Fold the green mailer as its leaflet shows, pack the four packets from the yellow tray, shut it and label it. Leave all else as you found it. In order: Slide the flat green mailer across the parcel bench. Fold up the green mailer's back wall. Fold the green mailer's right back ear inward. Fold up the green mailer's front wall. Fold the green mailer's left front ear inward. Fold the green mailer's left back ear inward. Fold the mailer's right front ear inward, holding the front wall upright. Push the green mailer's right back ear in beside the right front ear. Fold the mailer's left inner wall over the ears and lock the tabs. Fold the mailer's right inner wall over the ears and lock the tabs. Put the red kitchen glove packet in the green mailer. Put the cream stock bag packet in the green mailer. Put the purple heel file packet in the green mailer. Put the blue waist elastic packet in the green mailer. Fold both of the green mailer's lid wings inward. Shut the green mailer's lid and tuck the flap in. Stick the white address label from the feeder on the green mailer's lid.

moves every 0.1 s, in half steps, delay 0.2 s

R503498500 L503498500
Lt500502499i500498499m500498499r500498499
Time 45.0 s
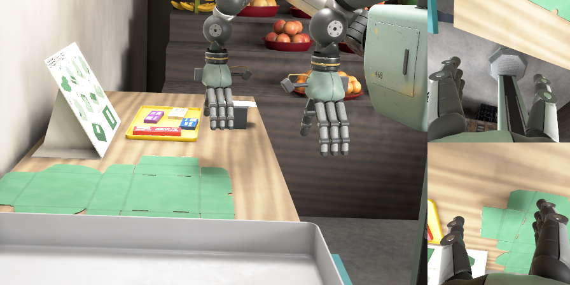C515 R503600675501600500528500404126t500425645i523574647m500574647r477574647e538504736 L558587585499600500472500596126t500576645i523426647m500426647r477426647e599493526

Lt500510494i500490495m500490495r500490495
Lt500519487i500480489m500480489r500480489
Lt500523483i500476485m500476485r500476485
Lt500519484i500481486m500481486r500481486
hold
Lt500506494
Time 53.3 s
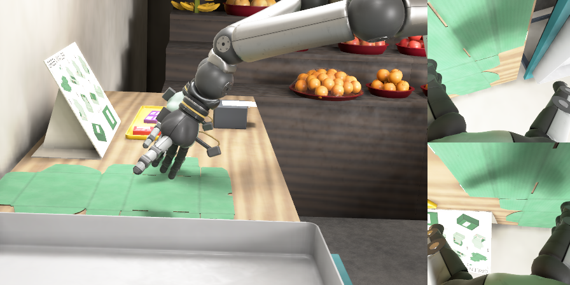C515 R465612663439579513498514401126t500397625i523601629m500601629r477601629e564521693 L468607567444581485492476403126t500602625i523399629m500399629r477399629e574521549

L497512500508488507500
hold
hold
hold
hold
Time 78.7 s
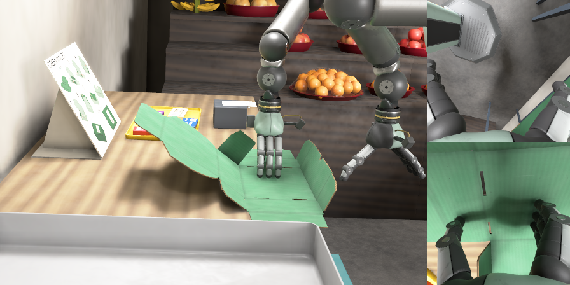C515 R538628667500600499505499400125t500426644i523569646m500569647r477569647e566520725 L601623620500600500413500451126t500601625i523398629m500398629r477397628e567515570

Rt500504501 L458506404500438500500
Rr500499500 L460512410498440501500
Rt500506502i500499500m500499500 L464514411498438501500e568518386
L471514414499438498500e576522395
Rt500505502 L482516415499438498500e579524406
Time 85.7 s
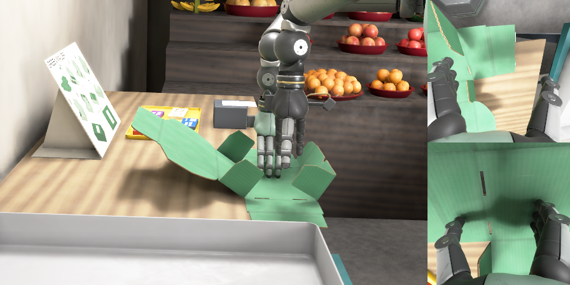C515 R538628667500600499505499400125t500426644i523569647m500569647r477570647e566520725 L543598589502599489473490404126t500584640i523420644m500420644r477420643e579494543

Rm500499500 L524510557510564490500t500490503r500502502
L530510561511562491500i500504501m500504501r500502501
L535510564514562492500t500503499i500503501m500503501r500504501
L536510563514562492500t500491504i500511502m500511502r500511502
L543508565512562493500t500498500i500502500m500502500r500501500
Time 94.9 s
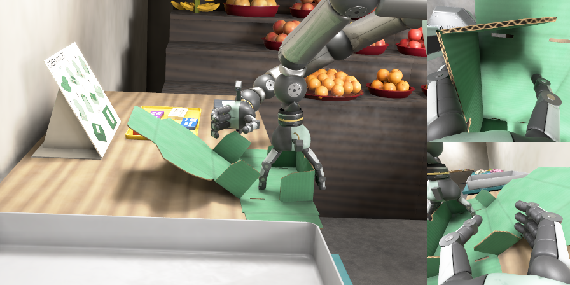C515 R516607667478510403402500522060t500460645i523538647m500538646r477537647e599558760 L550626627508600501400508497124t500571645i523430647m500430647r477430646e567510570

R564492504502480509500
R566498504502478509500
R565508505501478512500
R561518506501480514500e495486506
R545528506500486516500r500498500
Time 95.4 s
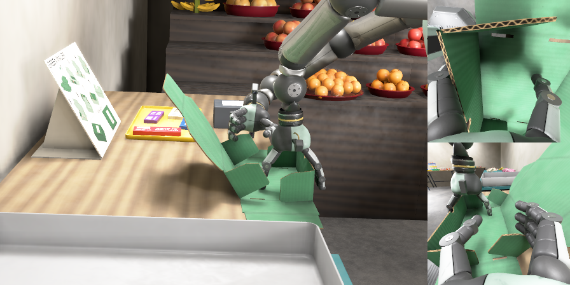C515 R533607667494511401401490505060t500460645i523538647m500538646r477540647e602554764 L550626627508600500400508497122t500571645i523430647m500431647r477430646e567510570

R526532500500492513500r500497500 Lm500499500
R512526486501496507500 Lt500493503
R503518475
R501516479
Rt500499500
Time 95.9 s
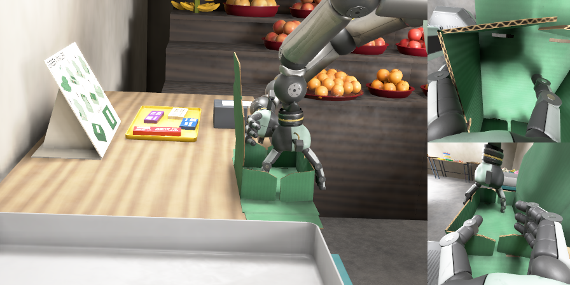C515 R539610665501510401402479497059t500461645i523538647m500538646r477537647e601553764 L550626627508600500400508497124t500572645i523431647m500430647r477430646e567510571

Rt500499500
Rr500498499 Lt500493502
L508502497
L515472496
Rr500498500 L522436498
Rr500498500 L521412501t500500499
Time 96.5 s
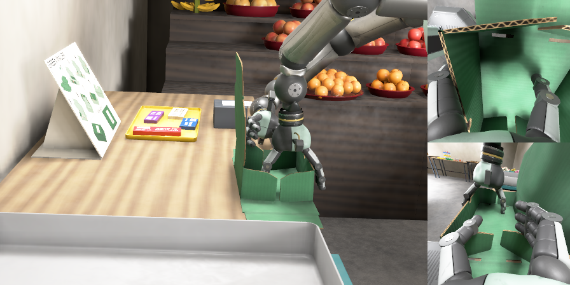C515 R539610664501511401402479497060t500460645i523538647m500538646r477539646e600554763 L552624626509600500400509497120t500568646i523431647m500430647r477430646e567509570

Rr500498501 L520414500t500504498
L513448497t500505498
Rr500497501 Lt500504499
L499498498
hold
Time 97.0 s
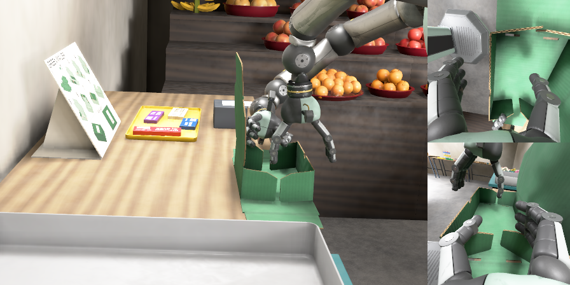C515 R539610664501511401402479497060t500460645i523538647m500538646r477539647e600554763 L556608626510599500401510497121t500569645i523431647m500430647r477430646e570499566

Rr500496500 L500494497500498500500t500498500i500501500m500502500r500502500
L502464483501486502500t500494500i500504500m500505500r500506500
L501438466504470502500t500491500i500507500m500508500r500509500e525462445
L497450444507452502500t500490500i500509500m500510500r500510500e534474420
L490478429507440502500t500492500i500510500m500510500r500510500e537502408
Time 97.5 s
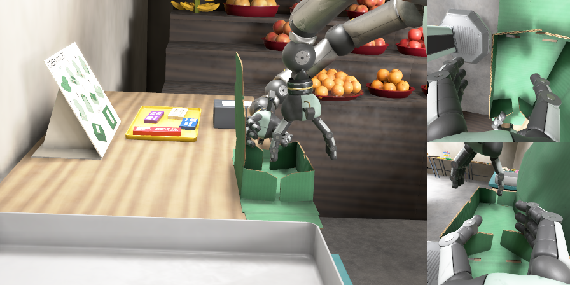C515 R539610664501511401402479497060t500460645i523538647m500538646r477538647e600554764 L555603624510600502401510490115t500567645i523434647m500434647r477435647e572495560

L489498417507436499500t500493500i500510500m500511500r500510500
Rt500501500r500496499 L494504414509436498500t500495499i500510499m500511500r500511500
L498504410510436497500t500494499i500510499m500511500r500511500
L504504411510438497500t500493500i500511500m500511500r500512500
Rr500497500 L511508410512436496500t500492500i500511500m500510500r500505500
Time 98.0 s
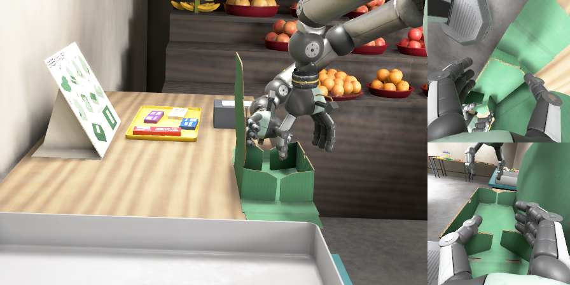C515 R539610664501511401402479497060t500460645i523538647m500538646r477538646e600554764 L553598605505599514422512439088t500556645i523449647m500451647r477451647e585499533

L518514410515436496500t500491500i500505500m500505500r500505500e592526410
L524522410517438499500t500491500i500505500m500503500r500504500e606534415
L528528415520440502500t500495500i500501500m500501500r500501500
L530540418525442506500t500495500i500506500m500506500r500505500
L532550424530446509500t500500499i500501500m500501500r500501500
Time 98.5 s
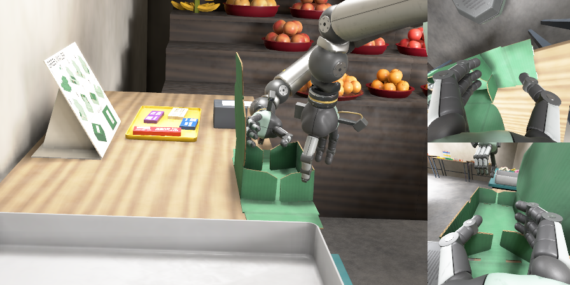C515 R539610664501511401402479497060t500460645i523538647m500538646r477538646e600554764 L557602581495596528469525408067t500545645i523460647m500461647r477461647e612508508

L531556430536448510500t500497500
Rr500497501 L527558433537448509500t500495500i500502500m500501500r500502500
L524558433542450508500t500485498i500507499m500507499r500507499
L520552441541456506500t500498500i500499500m500499500r500499500
Rt500501501 L512532463526474505500
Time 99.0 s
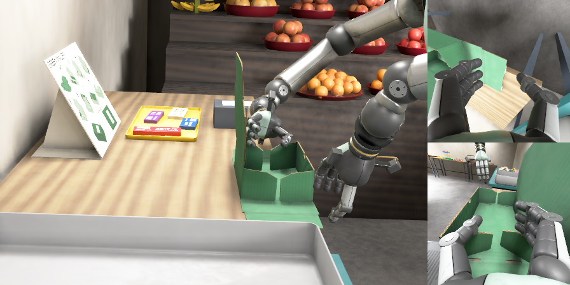C515 R539610663501511401402479497060t500460645i523538647m500538646r477539647e600554764 L564616561469582548512554416059t500540645i523463647m500463647r477463647e648521498

Rr500496500 L505512486
hold
Rt500501500
hold
Rr500495499
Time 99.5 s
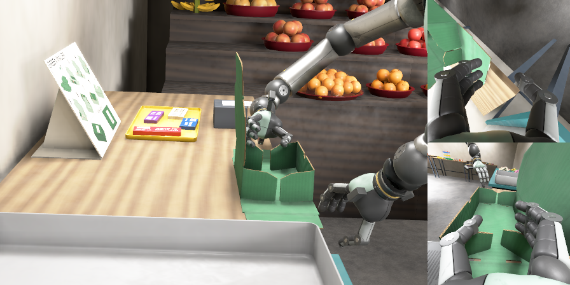C515 R539610663501511401402479497060t500460646i523538647m500538646r477539647e600554763 L566622555459573555523567429059t500539645i523462647m500462647r477462647e653521498

L498524504508500501500
L497566510525504503500
L498598517538508503500e397544514
L499604521539508505500
Rt500500499 L502592539538508503500
